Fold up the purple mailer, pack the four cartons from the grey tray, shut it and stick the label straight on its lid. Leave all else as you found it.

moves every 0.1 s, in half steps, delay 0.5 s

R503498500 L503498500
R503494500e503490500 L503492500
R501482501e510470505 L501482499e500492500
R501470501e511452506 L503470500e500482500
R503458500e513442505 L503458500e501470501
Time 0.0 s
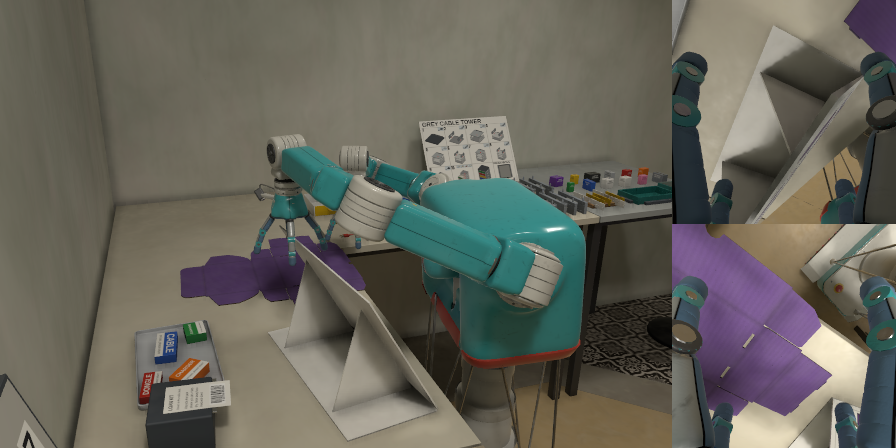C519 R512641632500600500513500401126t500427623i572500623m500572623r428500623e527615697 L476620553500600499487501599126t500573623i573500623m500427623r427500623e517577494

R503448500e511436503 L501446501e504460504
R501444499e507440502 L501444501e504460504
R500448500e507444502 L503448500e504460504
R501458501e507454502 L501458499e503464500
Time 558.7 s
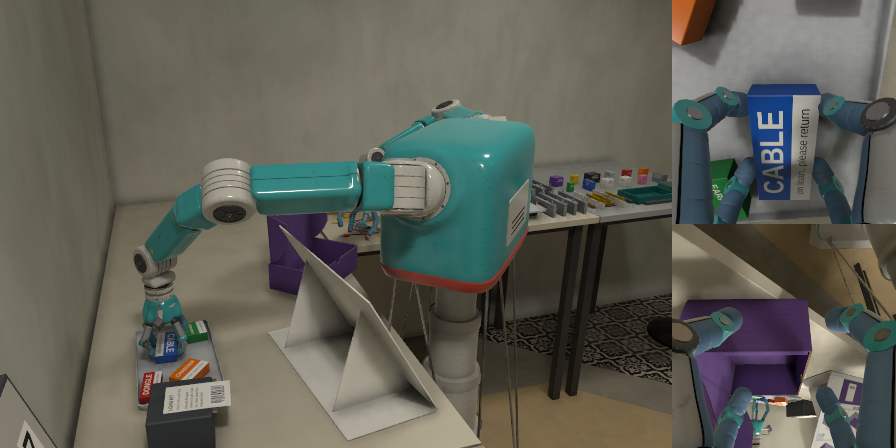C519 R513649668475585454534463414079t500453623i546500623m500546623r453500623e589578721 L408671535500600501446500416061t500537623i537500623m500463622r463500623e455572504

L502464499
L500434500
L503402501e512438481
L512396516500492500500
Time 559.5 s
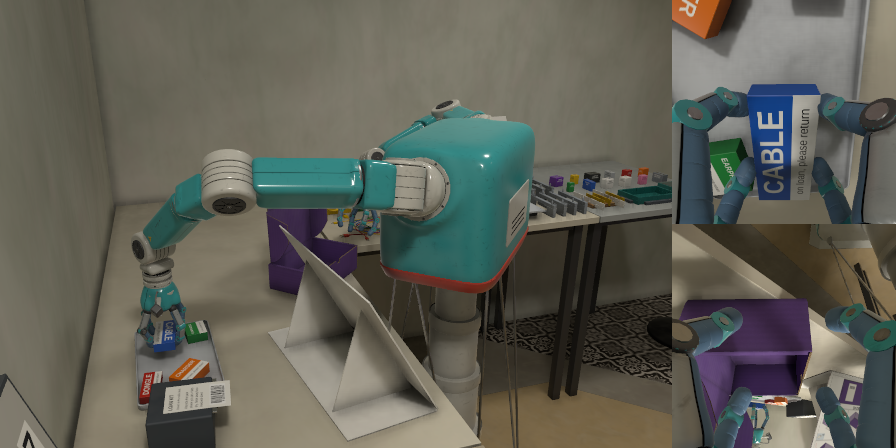C519 R513649668475585454534463414079t500453623i546500623m500546623r453500623e589578721 L408658535500600501447500415061t500537623i537500623m500463622r463500623e457563500

L566494603500456500500
L566492603502456499500
L563492602502456499500
L571494595501456497500e505482579
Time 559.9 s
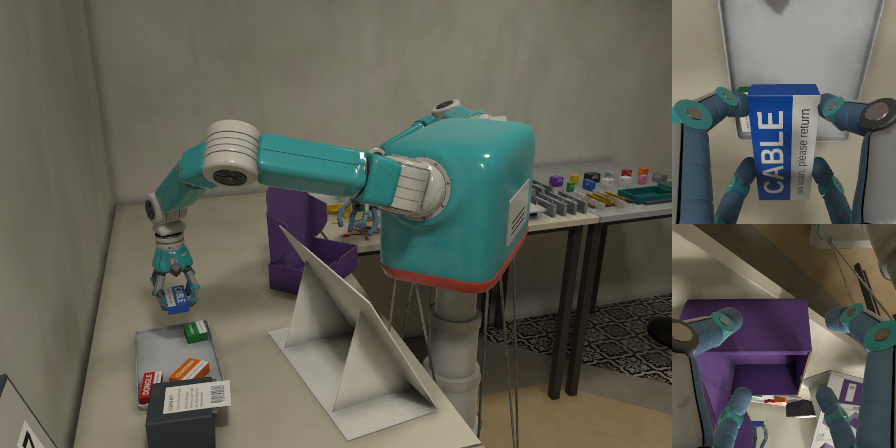C519 R513649668475585454534463414079t500453623i546500623m500546623r453500623e589578721 L417645549500600500465500406061t500537623i537500623m500463622r463500623e458553504

L581492585502458499500
L594490568500462500500
L607490550500466500500
L613490537500472500500e528458555
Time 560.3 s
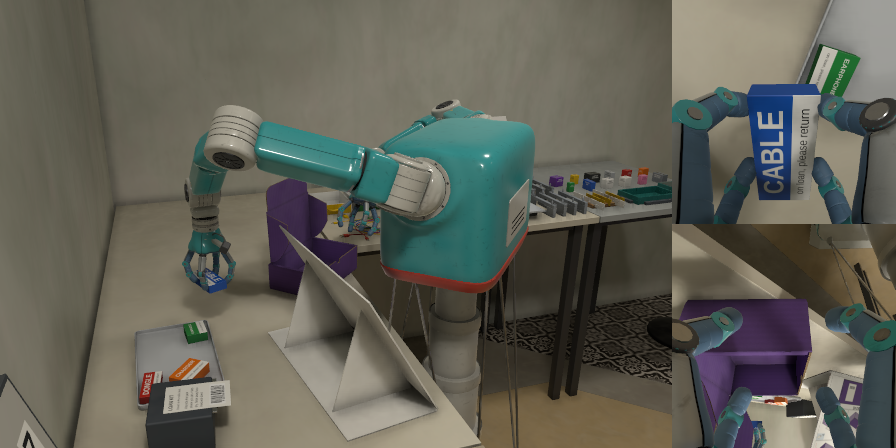C519 R513649668475585454534463414079t500453623i546500623m500546623r453500623e589578721 L431645572500600500498500400061t500537623i537500623m500463622r463500623e458550518

L617492528502478499500e533456555
L618494523501486497500e535462556
L617498521499494498500
L608502536
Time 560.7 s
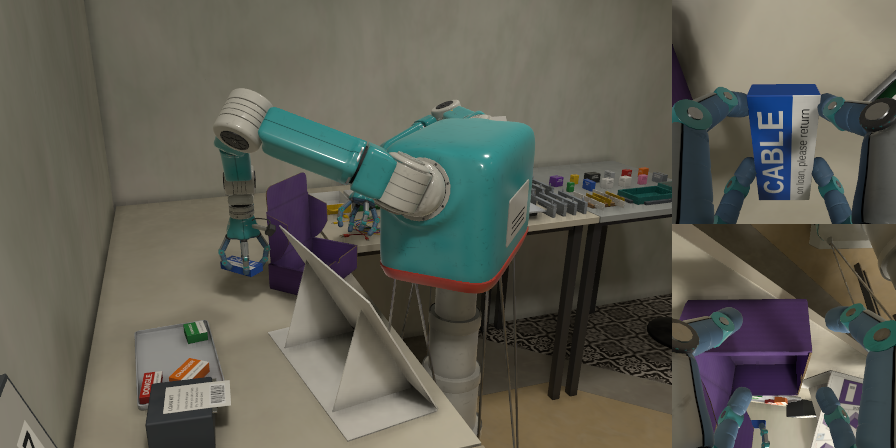C519 R513649668475585454534463414079t500453623i546500623m500546623r453500623e589578721 L451643588500600500527500404061t500537623i537500623m500463622r463500623e461543533

L595504562
L574510586502502499500
L548516604502504499500e530544582
L524518611500506500500e525556573
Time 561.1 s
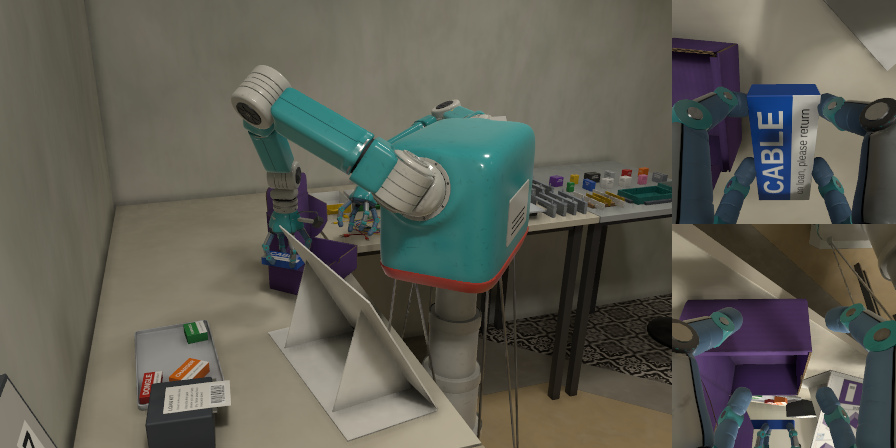C519 R513649668475585454534463414079t500453623i546500623m500546623r453500623e589578721 L477643594500600500537500407061t500537623i537500623m500463622r463500623e469535546

L506516615500508500500e519568563
L492514616502508499500e521574559
L485512616502508499500e521588555
L488508589e515578537
